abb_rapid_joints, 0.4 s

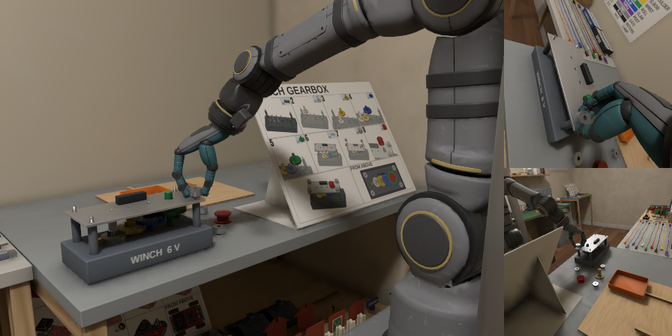R joints 8 -6 12 117 30 41 -49, 446 91 101, -1 -1 -100, 82 57 -2, 14, tips 10 27 104, 21 54 106, 5 53 105. Torso joints 387. Base. Camera -160 508 290, 73 -65 -20, -67 -75 -1
MoveAbsJ [8.1,-6.0,11.6,117.1,29.7,40.6,-49.1], vmax, fine, tool0;
g_MoveTo 14.1;
Set_thumb [10.5,26.6,104.0];
Set_index [20.7,53.8,105.6];
Set_middle [4.6,52.7,105.2];
Set_torso [387.0];
Set_base [0.0,0.0,0.0];

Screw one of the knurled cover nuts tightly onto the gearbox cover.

MoveAbsJ [49.2,-17.1,63.3,118.0,-9.1,39.8,42.1], vmax, fine, tool0;
g_MoveTo 0.0;
Set_thumb [14.7,41.5,99.2];
Set_index [18.6,45.3,102.5];
Set_middle [4.6,45.2,102.6];
Set_base [-0.1,0.1,0.0];
